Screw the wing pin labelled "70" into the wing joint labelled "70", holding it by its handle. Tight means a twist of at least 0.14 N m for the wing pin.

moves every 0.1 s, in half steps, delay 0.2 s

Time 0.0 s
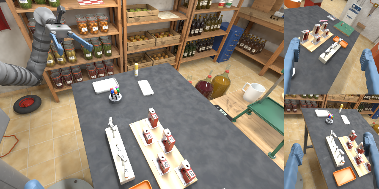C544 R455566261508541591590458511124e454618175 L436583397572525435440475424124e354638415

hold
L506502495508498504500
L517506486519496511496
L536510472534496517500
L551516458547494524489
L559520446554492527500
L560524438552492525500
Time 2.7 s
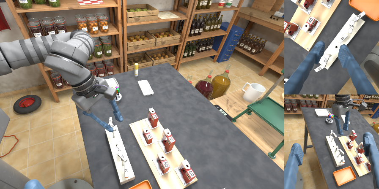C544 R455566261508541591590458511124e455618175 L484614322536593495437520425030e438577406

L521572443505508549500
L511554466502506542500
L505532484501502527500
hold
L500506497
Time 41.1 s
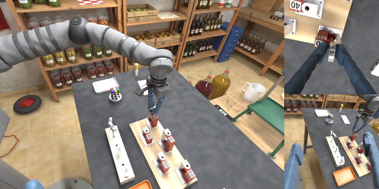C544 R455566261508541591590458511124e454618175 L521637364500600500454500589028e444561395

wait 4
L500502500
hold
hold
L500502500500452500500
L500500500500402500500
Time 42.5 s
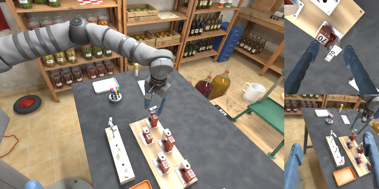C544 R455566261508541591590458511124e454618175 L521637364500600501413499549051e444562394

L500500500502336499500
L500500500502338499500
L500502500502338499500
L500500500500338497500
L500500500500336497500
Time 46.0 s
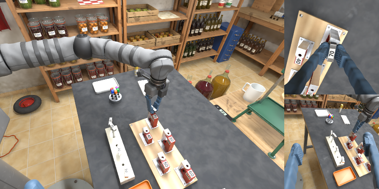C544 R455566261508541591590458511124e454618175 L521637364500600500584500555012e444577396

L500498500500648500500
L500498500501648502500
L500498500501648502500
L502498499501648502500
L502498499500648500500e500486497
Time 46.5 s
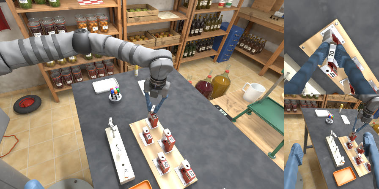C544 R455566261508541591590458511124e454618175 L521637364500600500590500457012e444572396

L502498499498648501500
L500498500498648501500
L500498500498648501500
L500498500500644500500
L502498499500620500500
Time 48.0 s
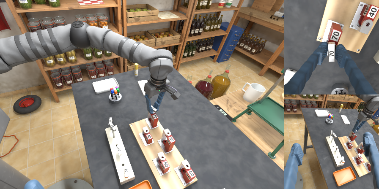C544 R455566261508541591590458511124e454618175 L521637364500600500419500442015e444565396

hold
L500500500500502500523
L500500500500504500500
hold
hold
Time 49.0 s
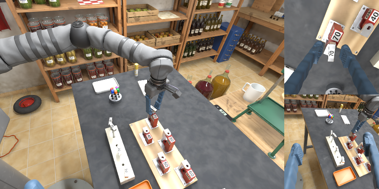C544 R455566261508541591590458511124e454618175 L521636364500600500424500435036e444565396

L476416498502500476500
L470422498501500466500
L465436497504500459500
L460444498504500456500
L452450497503500455500
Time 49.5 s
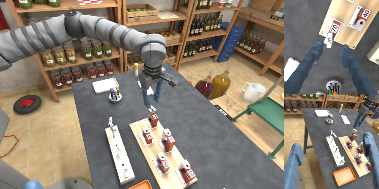C544 R455566261508541591590458511124e454618175 L518622364511599501424509436036e438557403

L444454493501500456500
L434460493500500462500
L430468491500500467500
L435476492500500477500
L445484495
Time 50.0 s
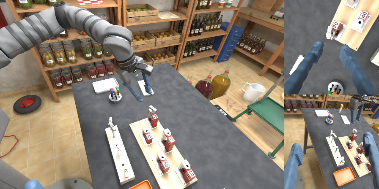C544 R455566261508541591590458511124e454618175 L508612363541591504431534436036e422555419

L465492497
hold
hold
hold
hold
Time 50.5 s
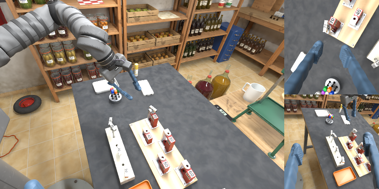C544 R455566261508541591590458511124e454618175 L498609362550587504435541436036e414555425

hold
hold
hold
hold
hold
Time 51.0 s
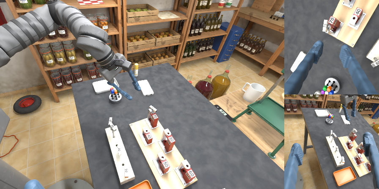C544 R455566261508541591590458511124e454618175 L498609362550587504435540436036e414555425

hold
hold
hold
hold
hold
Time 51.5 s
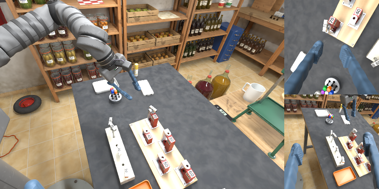C544 R455566261508541591590458511124e454618175 L498609362550587504435540436036e414555425

done
